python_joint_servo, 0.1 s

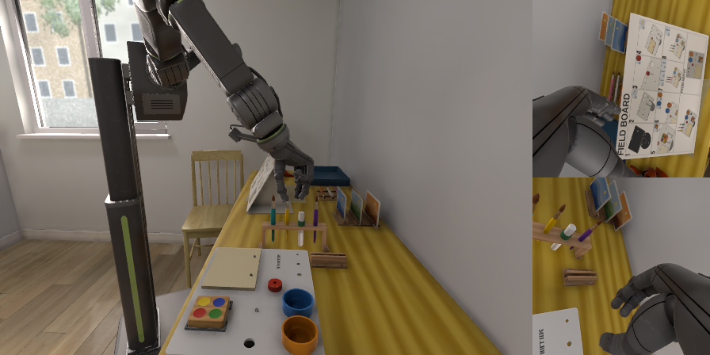R joints 20 117 -78 97 12 20 65, 269 -616 233, -2 -18 -98, 96 26 -7, 27, tips 13 19 105, 20 59 105, 5 58 105, -9 34 55, -18 33 50. L joints 133 37 -113 128 -84 68 -155, 402 101 440, 6 47 -88, -56 74 36, 81, tips 13 10 103, 18 -89 104, 3 -90 105, -11 -90 102, -24 -88 86. Torso joints 847. Base. Camera 20 -1077 406, 37 89 -25, 92 -38 0
right.servo_j([0.344, 2.048, -1.362, 1.701, 0.217, 0.348, 1.134])
right.gripper.move(0.027)
right.move_thumb(0.013, 0.019, 0.105)
right.move_index(0.020, 0.059, 0.105)
right.move_middle(0.005, 0.058, 0.105)
right.move_ring(-0.009, 0.034, 0.055)
right.move_little(-0.018, 0.033, 0.050)
left.servo_j([2.316, 0.645, -1.971, 2.229, -1.460, 1.188, -2.707])
left.gripper.move(0.081)
left.move_thumb(0.013, 0.010, 0.103)
left.move_index(0.018, -0.089, 0.104)
left.move_middle(0.003, -0.090, 0.105)
left.move_ring(-0.011, -0.090, 0.102)
left.move_little(-0.024, -0.088, 0.086)
torso.move(0.847)
base.move(0.000, 0.000, 0.000)

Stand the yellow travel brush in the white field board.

right.servo_j([0.234, 2.040, -1.202, 1.811, 0.124, 0.390, 1.144])
right.gripper.move(0.026)
right.move_thumb(0.013, 0.020, 0.105)
right.move_index(0.020, 0.058, 0.105)
right.move_little(-0.017, 0.033, 0.050)
